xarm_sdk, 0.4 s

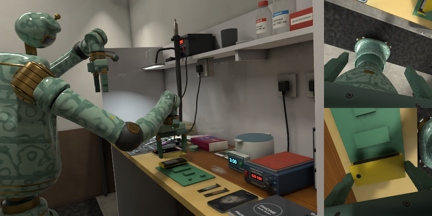R 558 -201 814, 0 0 -100, -100 5 0, 99. L 347 -5 1093, 0 0 -100, 0 -100 0, 110. Camera 49 -1081 1103, 47 88 -10, 87 -48 -8
right.set_servo_cartesian([558.3, -200.6, 813.5, 179.9, -0.2, -93.0])
right.set_gripper_position(769)
left.set_servo_cartesian([347.1, -5.3, 1092.9, -180.0, -0.1, 0.0])
left.set_gripper_position(850)

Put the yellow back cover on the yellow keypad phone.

right.set_servo_cartesian([558.6, -194.6, 808.9, 179.9, -0.1, -93.0])
right.set_gripper_position(754)
left.set_servo_cartesian([347.1, -5.4, 1093.0, -180.0, -0.1, 0.0])
